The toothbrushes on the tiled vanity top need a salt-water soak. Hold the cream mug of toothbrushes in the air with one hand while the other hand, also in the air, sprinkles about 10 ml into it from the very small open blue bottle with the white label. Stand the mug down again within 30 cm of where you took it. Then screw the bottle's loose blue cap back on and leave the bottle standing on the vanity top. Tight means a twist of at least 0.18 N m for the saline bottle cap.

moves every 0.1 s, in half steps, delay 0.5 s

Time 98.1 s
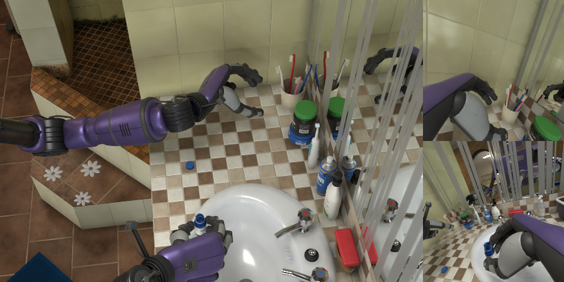C552 R478867464498563578600499503027t527554717i541607719m511608719r482575598l461573589e443831284 L521868587577561517507518402094t526478718i542358719m511358719r483430615l463431604e351873551

Rt501517495i499492498
hold
hold
Lt500501500i499498501m500501499
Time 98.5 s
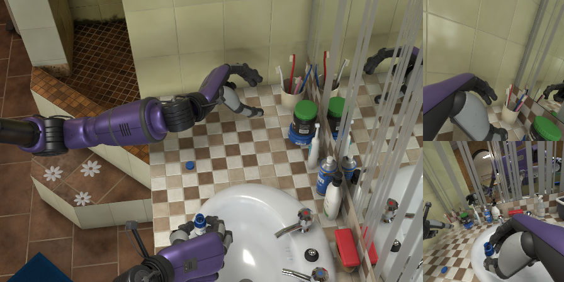C552 R478867463498563578600499503027t527554717i541607719m511608719r482575598l461573589e443831285 L521868587577561517507518402094t526478718i542358719m511358719r483430615l463431604e351873551

Lt500510501i496488502m498520492
Lt500524502i492480502m497551464
Lt501531500i491469499m499560431
Li490473496m502540426
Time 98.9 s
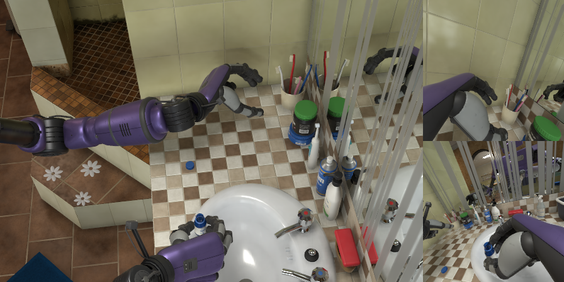C552 R478867463498563578600499503027t527554717i541607719m511608719r482575598l461573589e443831285 L521868587577561517507518402094t526478718i542358719m511358719r483430615l463431604e351873551

L498496501t500517496i492484495m502514458
Li496495498m501504486
Lm501500493
hold
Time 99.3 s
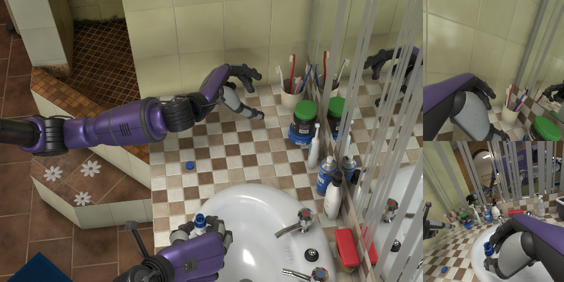C552 R478867463498563578600499503027t527554717i541607719m511608719r482575598l461573589e443831285 L521868587577561517507518402101t526496720i536340722m508398695r483430615l463431604e351873551

Li500498499
hold
hold
L492500494503504501500t500490502i499504501e511492507
